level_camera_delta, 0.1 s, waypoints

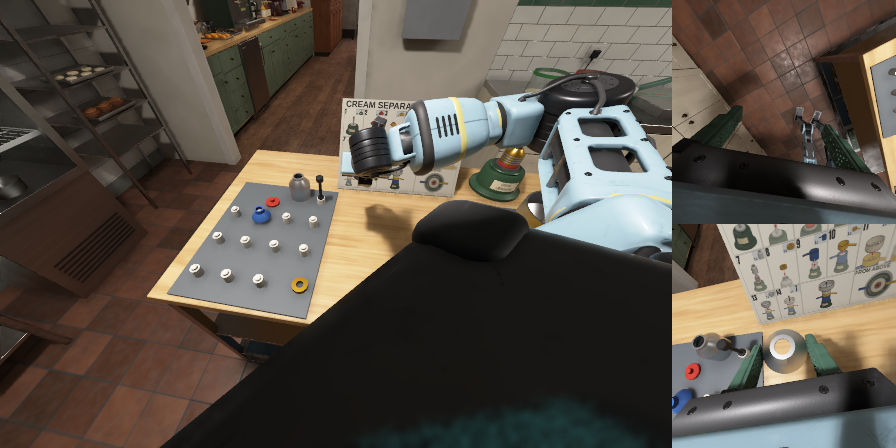R 77 362 514, 7 71 71, 100 0 -10, 58. L -568 216 -40, 0 100 0, 77 0 64, 110. Base. Head -40 48. Camera 1379, 0 74 67, 100 0 0

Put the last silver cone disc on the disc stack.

R589487534500516499495 L500502500500500500500 B500500500 E501500
